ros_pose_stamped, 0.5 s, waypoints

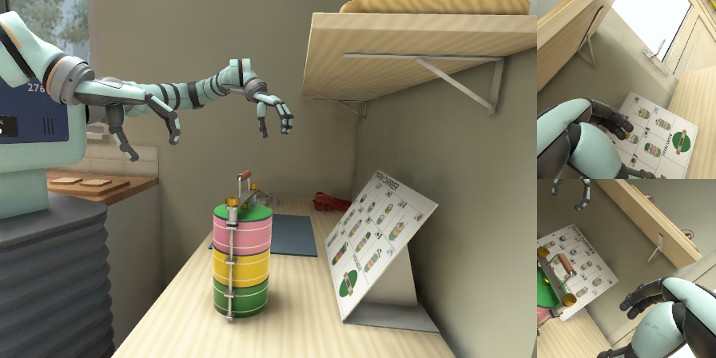R 425 -6 1217, 34 25 -91, 73 54 42, 50, tips 13 8 105, 20 71 105, 5 70 105. L 468 365 1236, 21 -5 -98, -95 22 -22, 49, tips 13 -8 105, 20 -70 105, 6 -70 105. Base. Camera 768 -348 1259, -39 90 -19, 91 41 4
right_pose: {position: {x: 0.4253, y: -0.0059, z: 1.2168}, orientation: {x: 0.439, y: 0.872, z: 0.194, w: 0.097}}
right_gripper: {position: 0.0497}
right_thumb: {thumb_x: 0.0128, thumb_y: 0.0081, thumb_z: 0.1046}
right_index: {index_x: 0.0198, index_y: 0.0705, index_z: 0.1052}
right_middle: {middle_x: 0.0050, middle_y: 0.0703, middle_z: 0.1051}
left_pose: {position: {x: 0.4675, y: 0.3646, z: 1.2361}, orientation: {x: -0.619, y: 0.778, z: -0.088, w: 0.067}}
left_gripper: {position: 0.0493}
left_thumb: {thumb_x: 0.0128, thumb_y: -0.0084, thumb_z: 0.1048}
left_index: {index_x: 0.0199, index_y: -0.0703, index_z: 0.1052}
left_middle: {middle_x: 0.0057, middle_y: -0.0703, middle_z: 0.1054}
base: {forward: 0.0000, left: 0.0000, turn_left: 0.000}

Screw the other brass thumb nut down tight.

right_pose: {position: {x: 0.4251, y: -0.0054, z: 1.2165}, orientation: {x: 0.437, y: 0.873, z: 0.194, w: 0.095}}
right_gripper: {position: 0.0502}
right_thumb: {thumb_x: 0.0129, thumb_y: 0.0078, thumb_z: 0.1046}
right_index: {index_x: 0.0195, index_y: 0.0710, index_z: 0.1051}
right_middle: {middle_x: 0.0049, middle_y: 0.0704, middle_z: 0.1050}
left_pose: {position: {x: 0.4679, y: 0.3659, z: 1.2365}, orientation: {x: -0.619, y: 0.777, z: -0.090, w: 0.070}}
left_gripper: {position: 0.0495}
left_thumb: {thumb_x: 0.0130, thumb_y: -0.0083, thumb_z: 0.1050}
left_index: {index_x: 0.0199, index_y: -0.0706, index_z: 0.1053}
left_middle: {middle_x: 0.0057, middle_y: -0.0704, middle_z: 0.1053}
base: {forward: 0.0000, left: 0.0001, turn_left: 0.000}
